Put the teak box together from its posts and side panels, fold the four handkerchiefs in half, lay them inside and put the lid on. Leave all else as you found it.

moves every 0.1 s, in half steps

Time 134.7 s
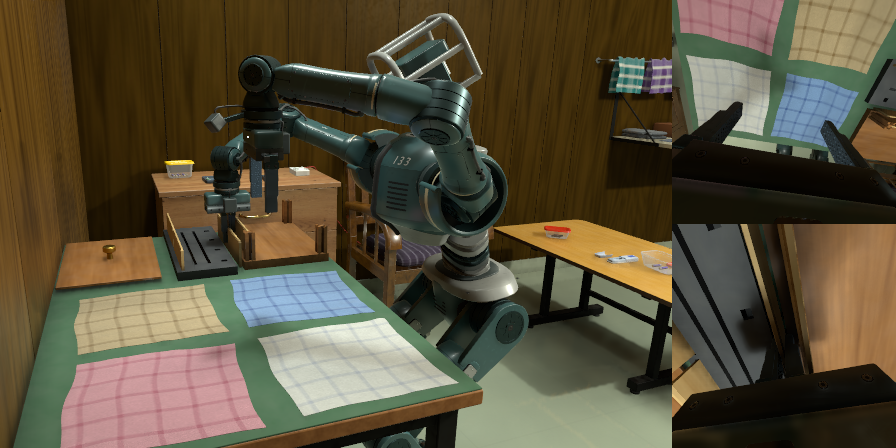C515 R431607597500600500593500537005e462534663 L469557485500600500466501594110e541514471

hold
R500498500
R500494500
R500488500
R500486500
R498488501
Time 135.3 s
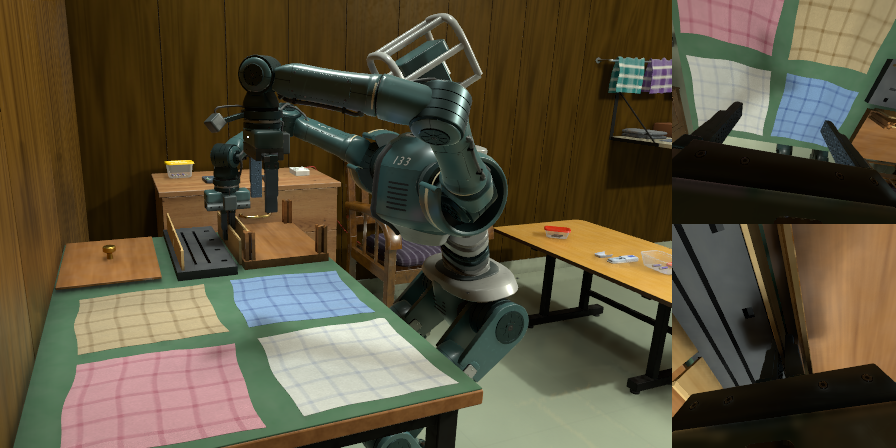C515 R431605597500600500593500537005e462534663 L469557485500600500466501594110e541514471

R498488501
R499488498
R499488498
R499488498
R500488500
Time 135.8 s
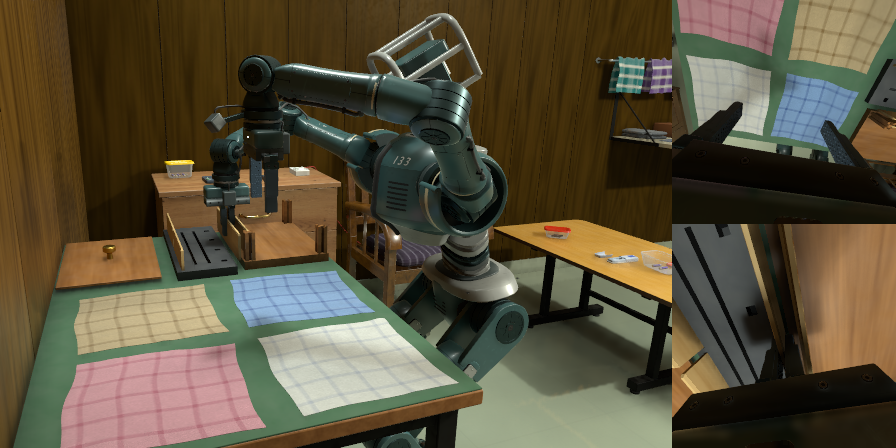C515 R431602597500600500593500537005e463533664 L469557485500600499466501594110e541514471

R500488500
R500492500
hold
hold
R500496500
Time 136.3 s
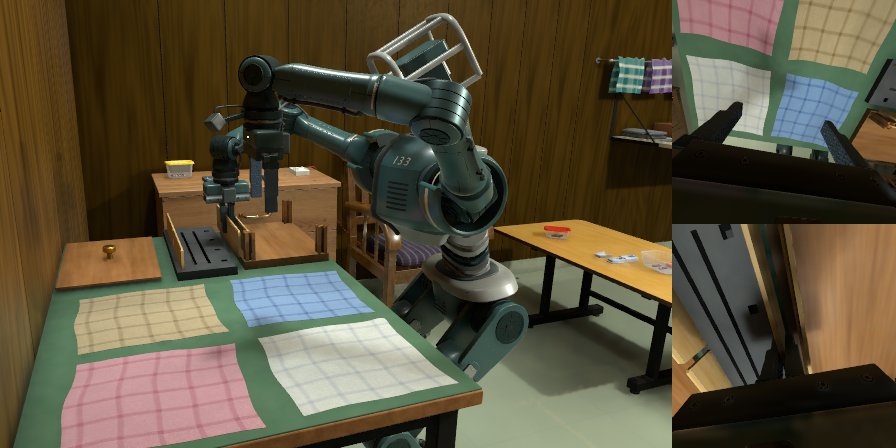C515 R431601597500600500593500537005e463532664 L469557485500600499466501594110e541514471

R500494500
R500488500
R500482500
R500474500
R500468500
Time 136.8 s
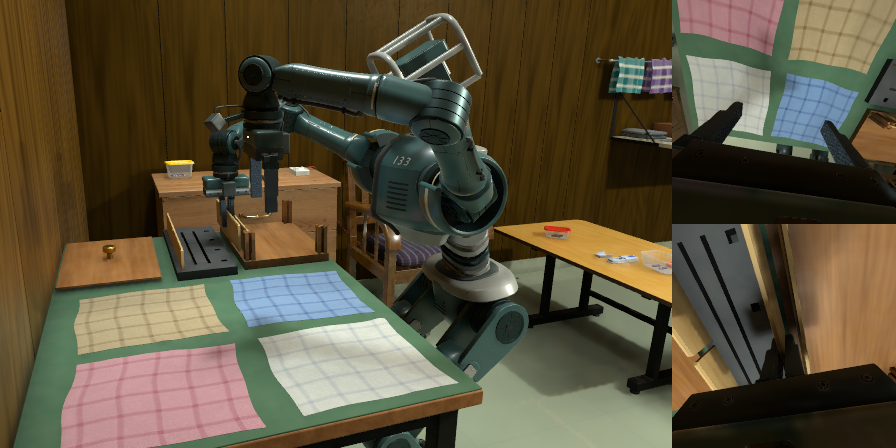C515 R431597597500600500593500537005e464531664 L469557485500600499466501594110e541514471

R497464500
R497462500
R499460498
R500458500
R500460500499502498500
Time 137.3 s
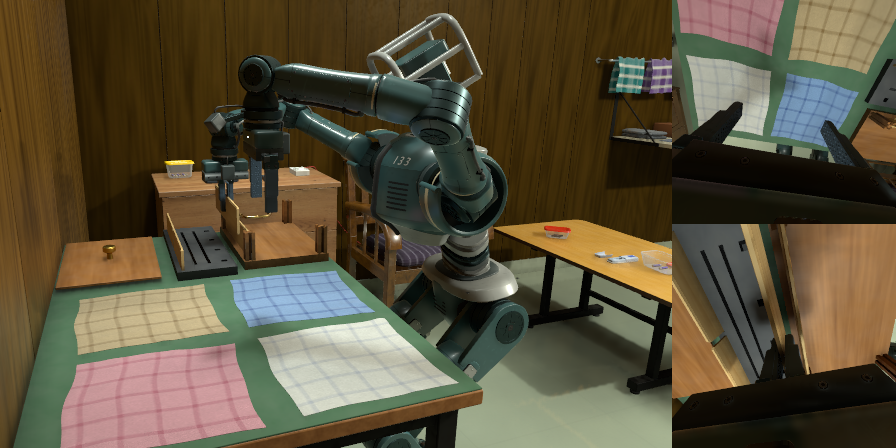C515 R431585597500600500593500537005e465528664 L469557485500600499466501594110e541514471

R500462500e507482497
R503466500
R510472502
R519482508
R529492513
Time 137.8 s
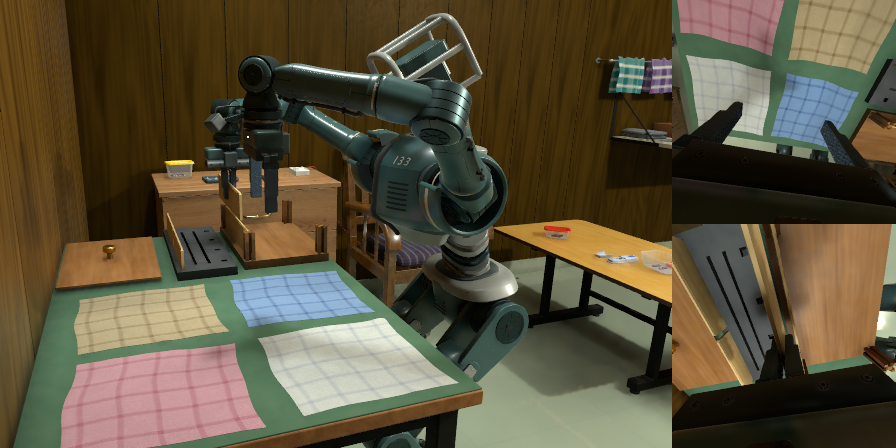C515 R434578598500600500593500537005e467524665 L469557485500600500466501594110e541514471

R535498515
R537500517
R535500515
R535500515
R535500515
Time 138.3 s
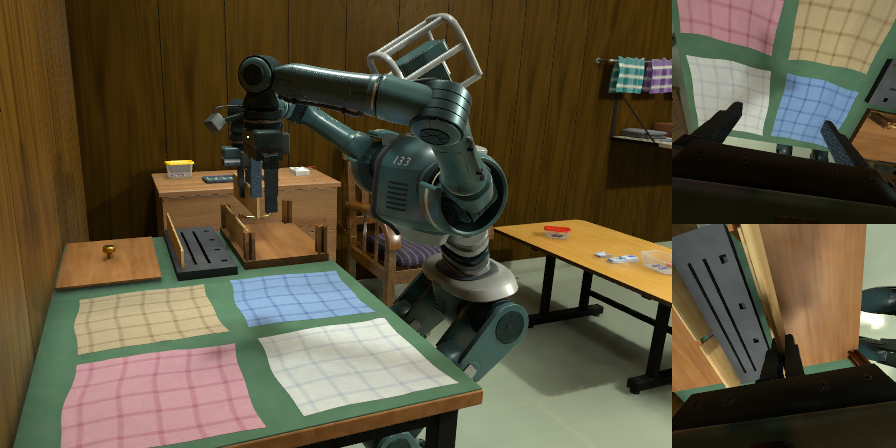C515 R442578602500600500593500537005e471525672 L469557485500600500466501594110e541514471

R535500515e516498523
R535500515e518496522
R538500515
R538500515
R535500515
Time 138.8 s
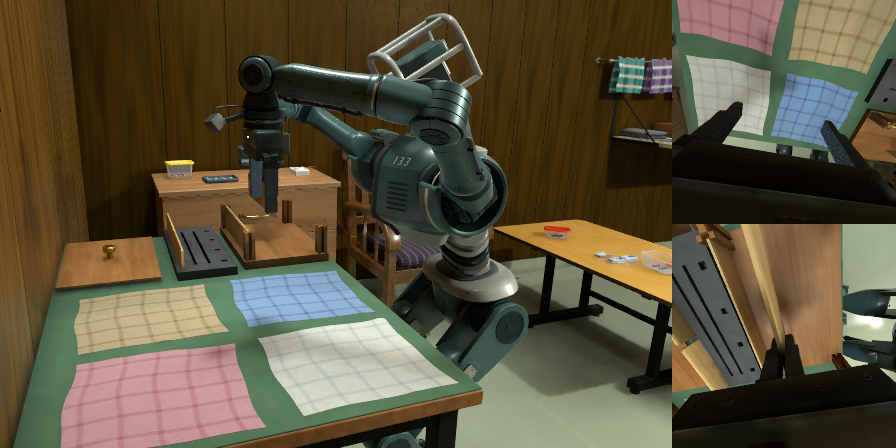C515 R452579607500600500593500537005e475525678 L469557485500600500466501594110e541514471

R535498515
R535500515
R537500517
R537500517
R535500515
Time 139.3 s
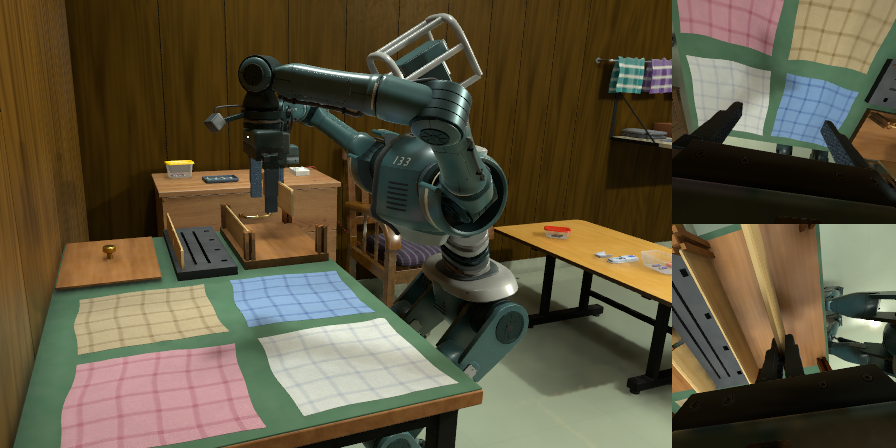C515 R463579611500600500593500537005e479527684 L469557485500600500466501594110e541514471

R535500515
R537498514e518502519
R537498514e518502519
R535500515e515506519
R535502515e514508517
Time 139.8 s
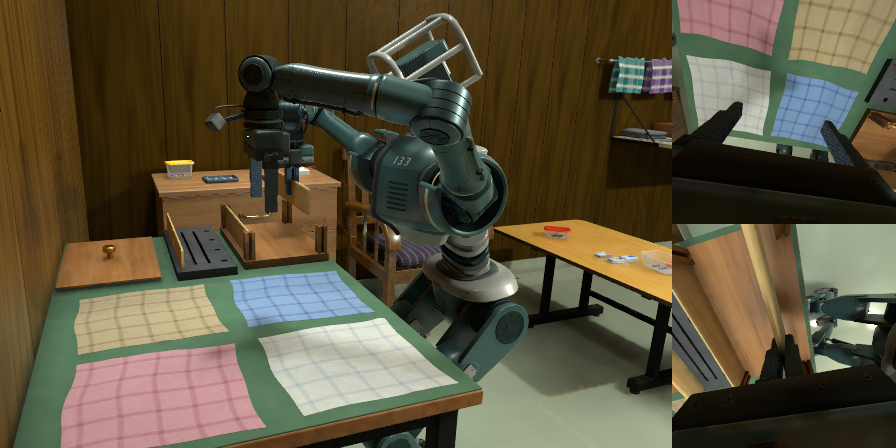C515 R473579616500600500593500537005e483529689 L469557485500600500466501594110e541514471

R531508513
R526512510
R519512508
R515512506
R510510502
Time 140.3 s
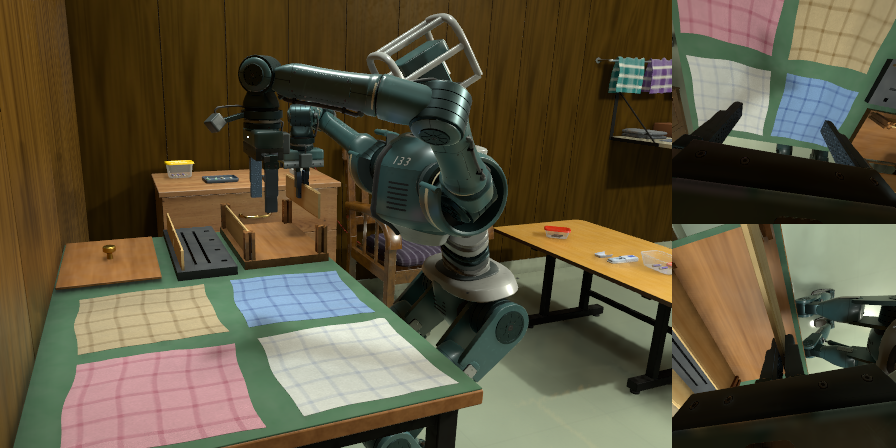C515 R478582618500600500593500537005e485532693 L469557485500600500466501594110e541514471

R506506501
hold
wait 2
R500502500
R500504500
R501506502
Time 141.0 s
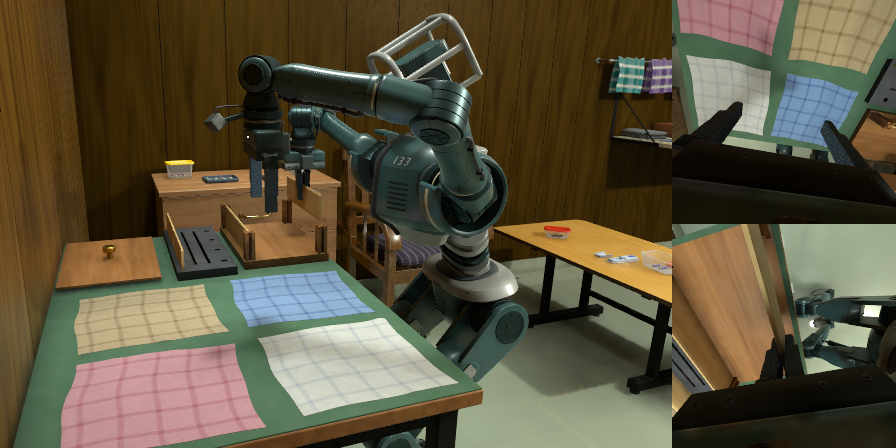C515 R479583618500600500593500537005e485532693 L469557485500600499466501594110e541514471

R503508500501500502500
R502510499
R500510500
R500510500
R500510500
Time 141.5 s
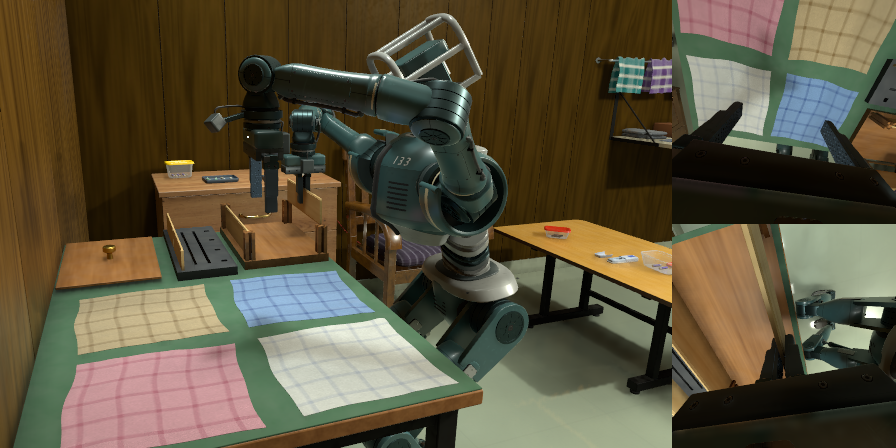C515 R479585618500600501593500537005e485533693 L469557485500600499466501594110e541514471

R500510500
R500510500
R500510500
R500512500
R500512500
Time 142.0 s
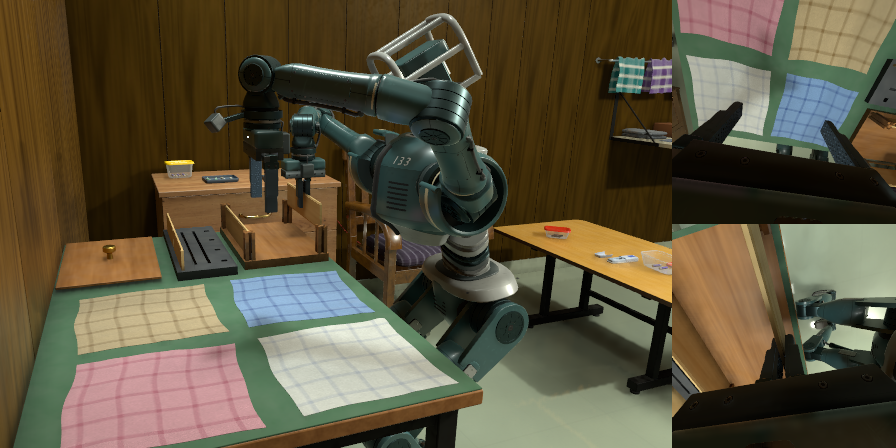C515 R479588618499600501593500537005e484534693 L469557485500600499466501594110e541514471

R500510500
R500510500
R500510500
R500510500
R500510500
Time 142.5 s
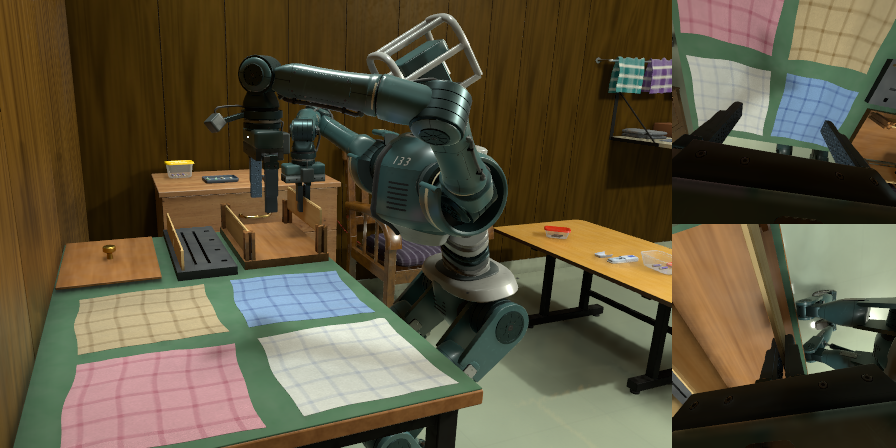C515 R479592618500600501593500537005e484535693 L469557485500600499466501594110e541514471

R500510500
R500512500
R500512500
R500510500e500498500
R500508500e502496499
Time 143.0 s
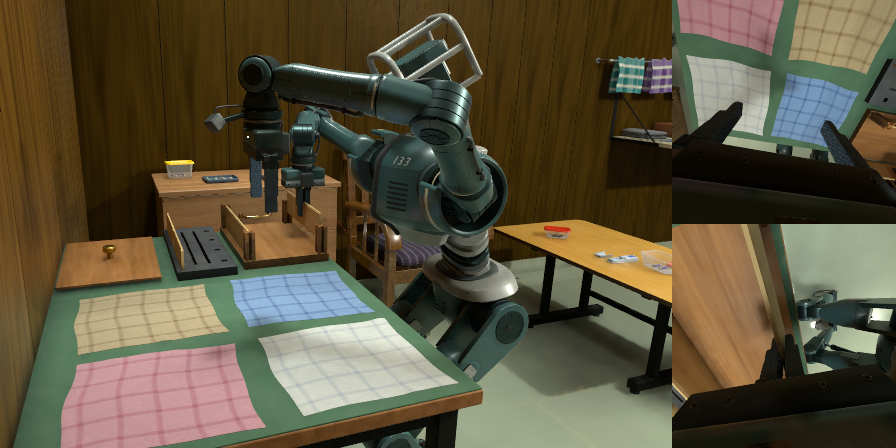C515 R479595618500600501593500536005e483536693 L469557485500600499466501594110e541514471

R500506500
R500504500
hold
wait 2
R500500500
R500502500 L500502500
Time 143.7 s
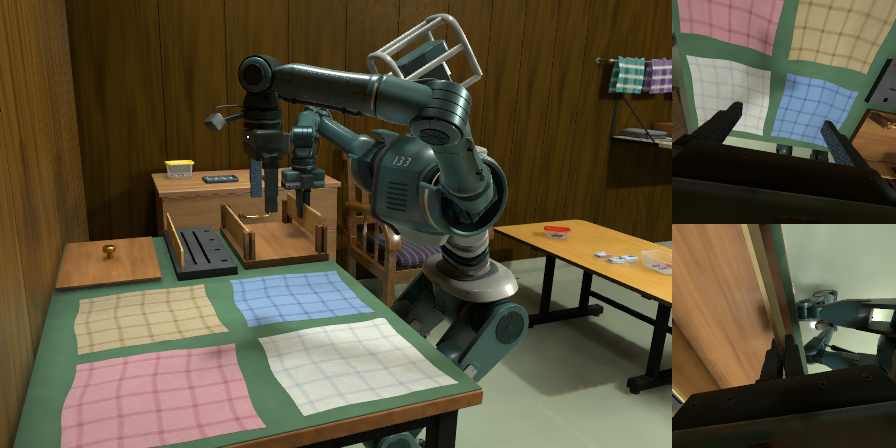C515 R479596618500600501593500537005e483536693 L469557485500600499466501594110e541514471

hold
R500504500 L500504500
R500504500 L500506500
R500506500e500508500 L500508500e500508500
R500508500e500510500 L500508500e501510502
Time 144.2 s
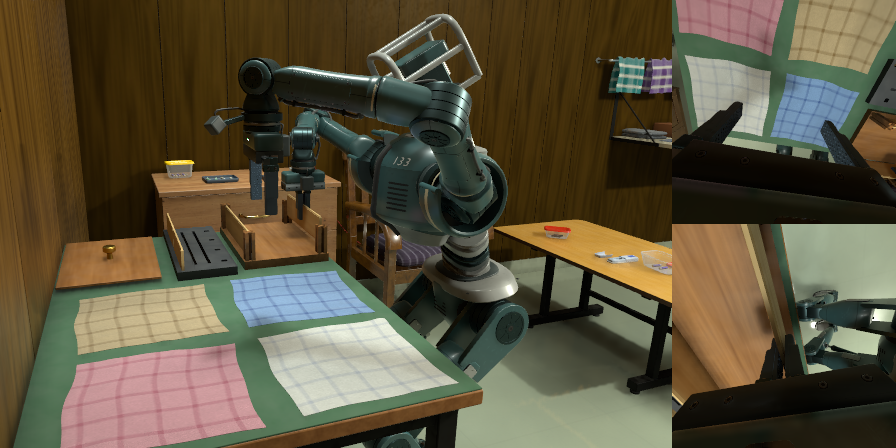C515 R479597618499600501593500537005e483537693 L469558485500600500466501594110e541515471

R500508500e500510500 L500506500e501510502
R500506500e500508500 L500506500e500508500
R500508500e500510500 L500510500e500510500
R500510500e500510500 L500510500e500510500
R500510500e500510500 L500510500e500510500
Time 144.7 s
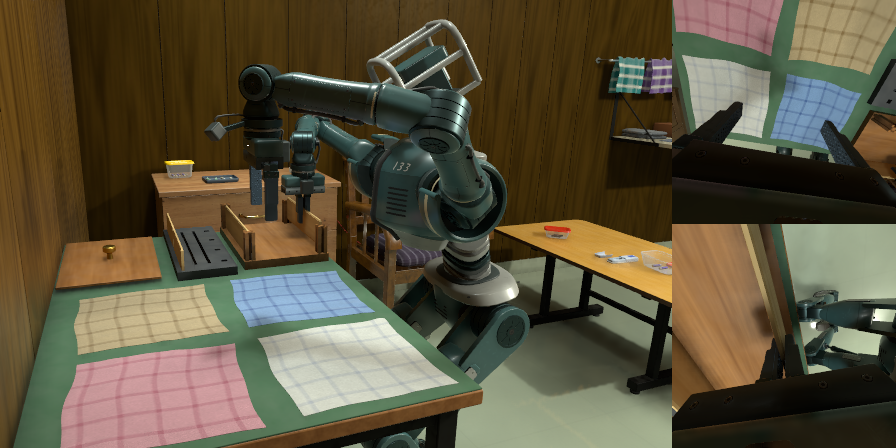C515 R479600618500600501593500537005e483539693 L469560485500600499466501594110e541518471

R500508500e500510500 L500508500e500510500
R500508500e500510500 L500510500e500510500
R500508500e500508500 L500510500e500510500
R500508500e500508500 L500508500e500508500
R500508500e500508500 L500506500e500508500
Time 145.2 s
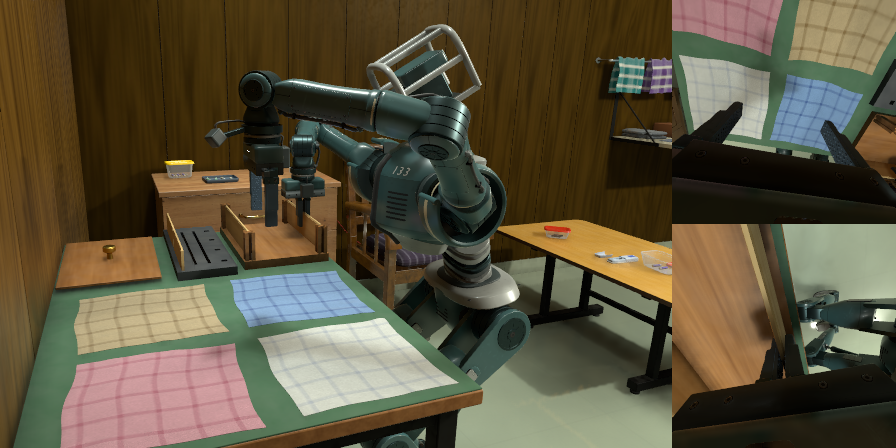C515 R479602618500600501593500537005e483542693 L469563485500600499466501594110e541520471

R500506500 L500506500e500506500
R500504500 L500506500e500504500
R500504500 L500504500e500504500
R500506500 L500502500
hold
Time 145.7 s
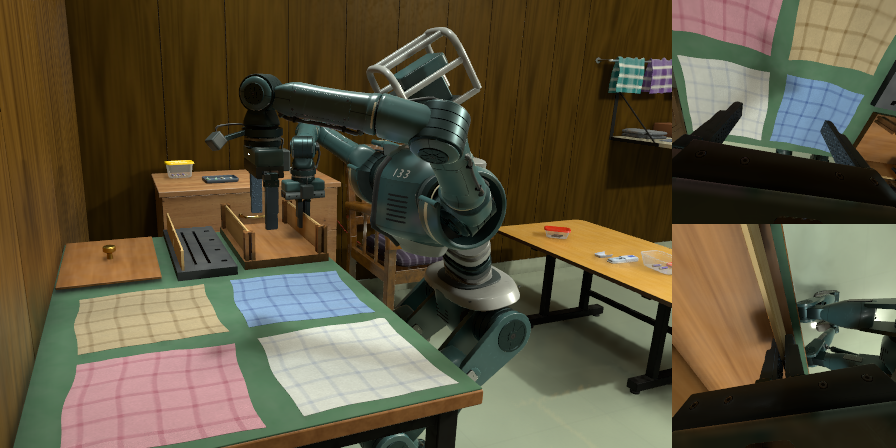C515 R479603618499600501593500537005e483543693 L469564485500600499466501594110e541522471

hold
R500504500500500500519
R500500500
hold
hold
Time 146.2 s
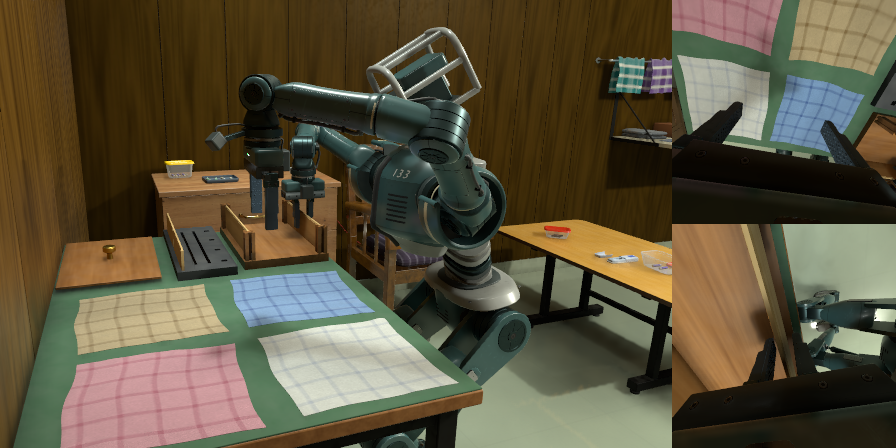C515 R479603618499600501593500537024e483543693 L469564485500600500466501594110e541522471

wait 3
R500496500
R500488500
R502478499
R502466499
R500454500
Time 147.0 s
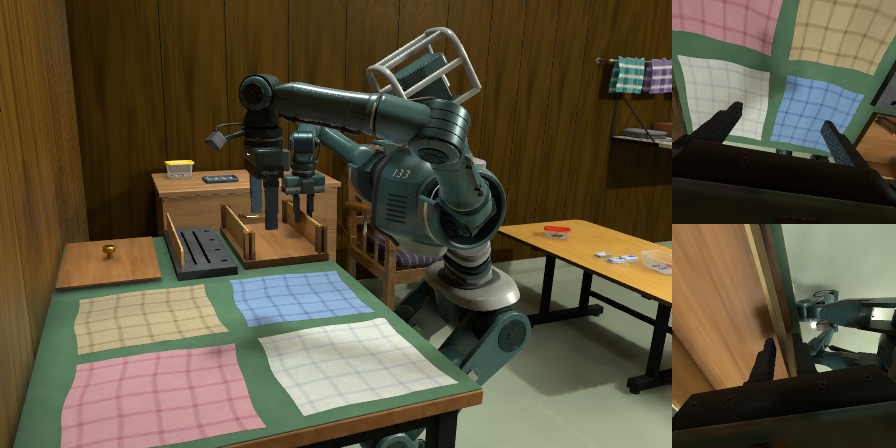C515 R479598618499600501593500537024e484542693 L469564485500600499466501594110e541522471

R497446500
R491446495
R481456487e499470483
R465474472
R449492462
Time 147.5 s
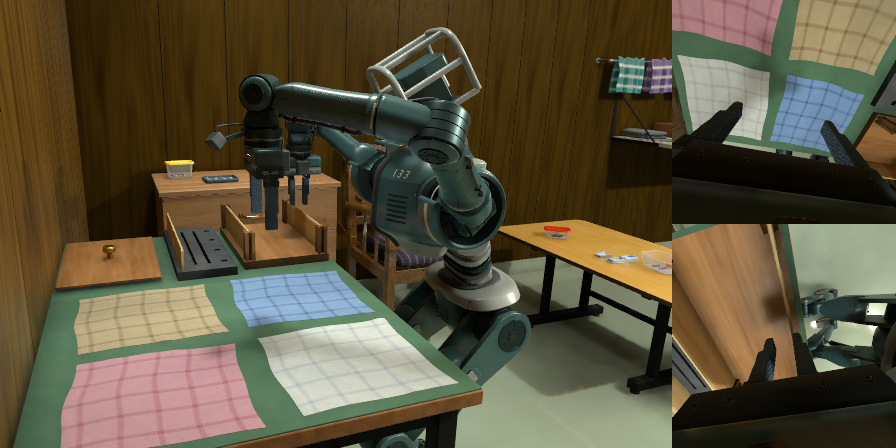C515 R475586615499600501593500537024e483535689 L469564485500600499466501594110e541522471

R442502457
R442502457
R442502457e472480453
R442502457
R442502457
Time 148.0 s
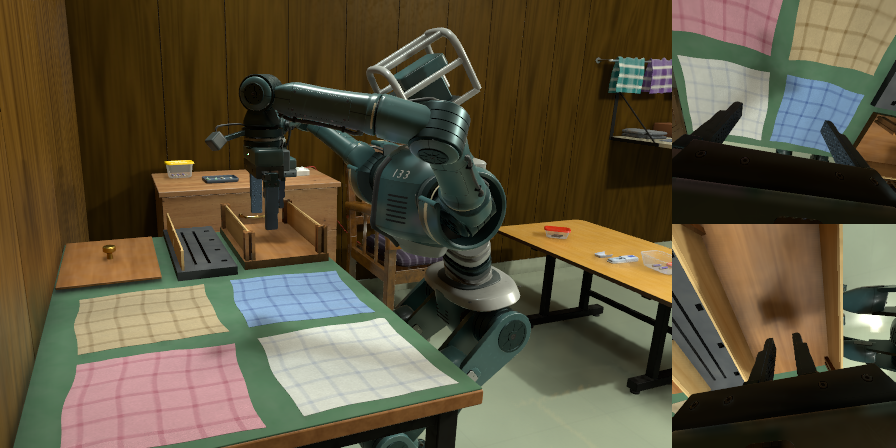C515 R459586603500600501593500537024e475530676 L469564485500600499466501594110e541522471

R440500458
R440502458
R442502457
R445502457e478494448
R443500458e480494447
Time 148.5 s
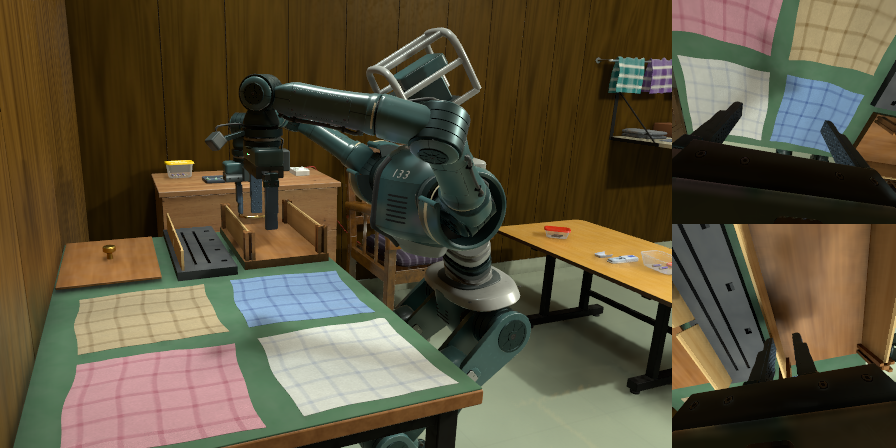C515 R445586592500600501593500537024e468529662 L469564485500600499466501594110e541522471

R443500458e479500445
R442502457e480506444
R442502457
R443500458 L500500500
R443500458
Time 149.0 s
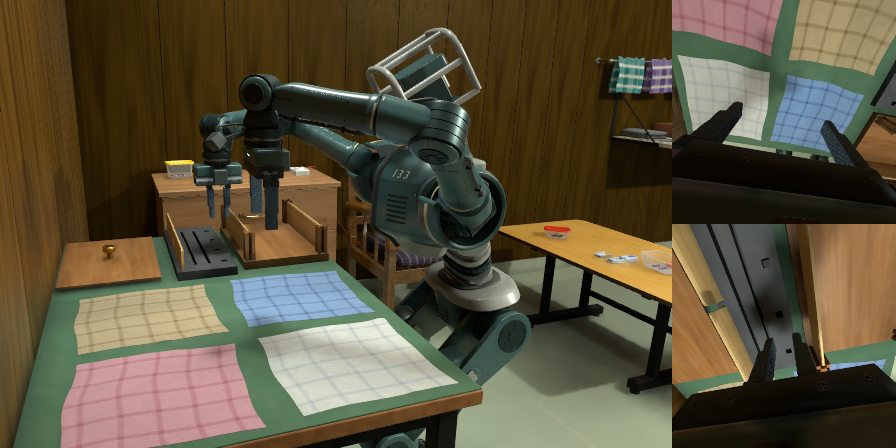C515 R430586581500600501593500537024e462531646 L469564485500600499466501594110e541522471

R442502457
R442502457
R442502457
R446502459
R450508463
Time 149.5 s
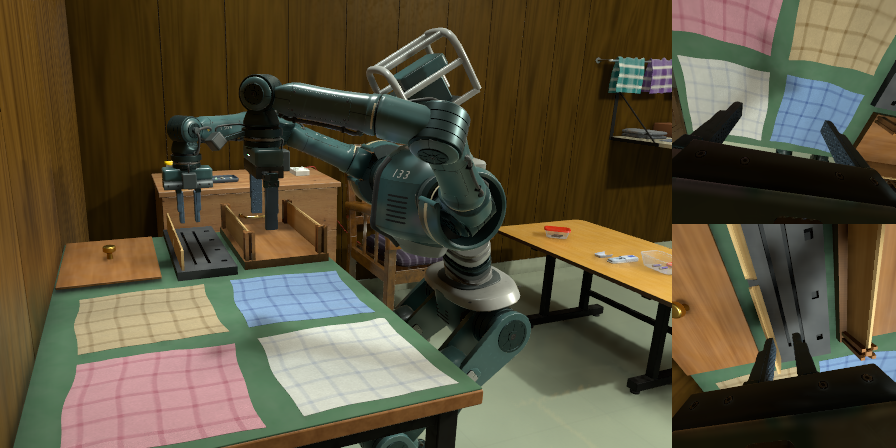C515 R413587568500600500593499537024e459537626 L469564485500600499466501594110e541522471

R464530475
R483552488
R493560498
R498558501
R500550500
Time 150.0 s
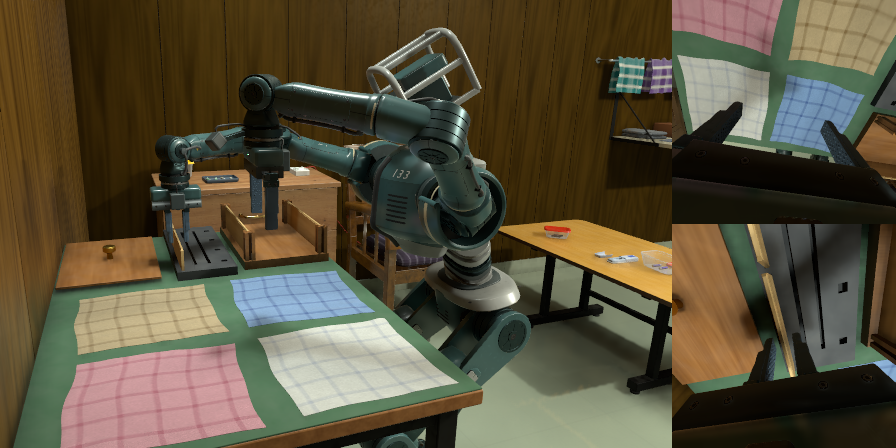C515 R408598564500600500593500537024e457545621 L469564485500600499466501594110e541522471

R500538500e497508503
R500526500
R500514500
R500508500
hold
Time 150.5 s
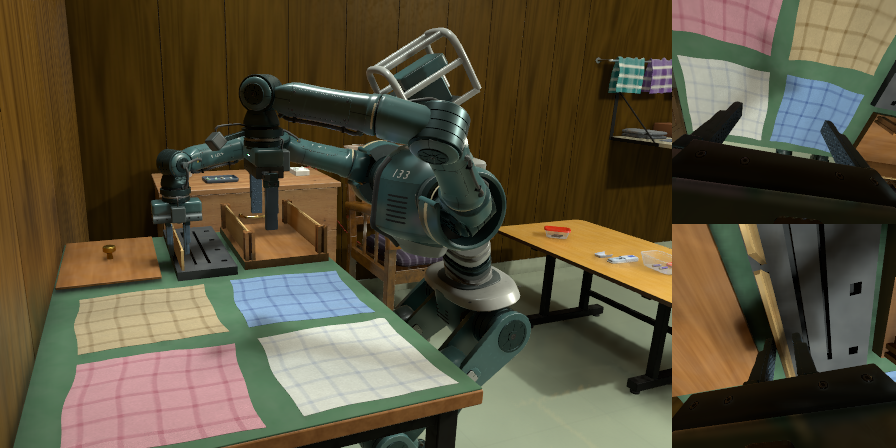C515 R408606564500600500593500537024e457546621 L469564485500600499466501594110e541522471

hold
hold
R500498500500500500485
hold
R498500501
hold
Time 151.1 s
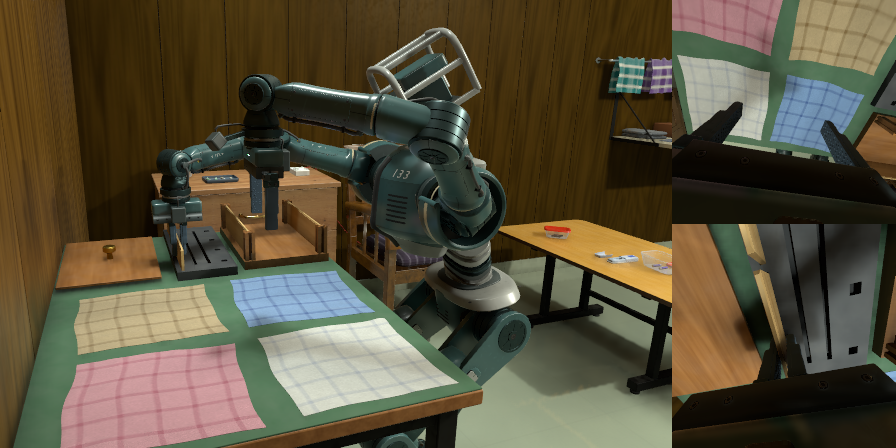C515 R408606564500600500593500537009e457546621 L469564485500600500466501594110e541522471

hold
hold
R500500500500500500491
hold
hold
